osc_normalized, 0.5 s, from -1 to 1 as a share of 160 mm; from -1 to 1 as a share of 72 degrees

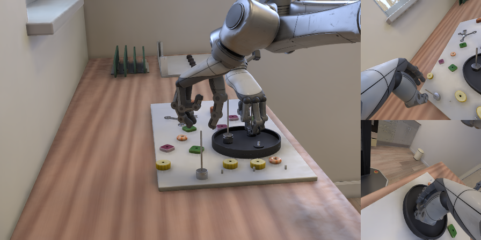R 564 -81 43, 1 -2 -100, -29 96 -2, 16, tips 16 34 134, 26 67 135, 6 67 135, -11 44 65. L 714 125 141, -1 0 -100, -87 50 1, 32, tips 15 -27 134, 26 -75 136, 7 -74 135, -11 -44 71. Base. Camera 825 1085 473, -7 -94 -32, -100 8 -3

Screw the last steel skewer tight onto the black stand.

[-0.005, 0.004, -0.002, -0.001, -0.008, -0.709, 0.98, -0.006, 0.004, -0.001, 0.000, -0.006, 0.001, 0.001, -0.013, -0.005, 0.000, 0.005, -0.017, 0.001, 0.002, -0.001, 0.000, 0.000, 0.000, 0.39, 0.000, 0.000, 0.000, 0.000, 0.000, 0.000, 0.000, 0.000, 0.000, 0.000, 0.000, 0.000, 0.000, 0.000, 0.000]
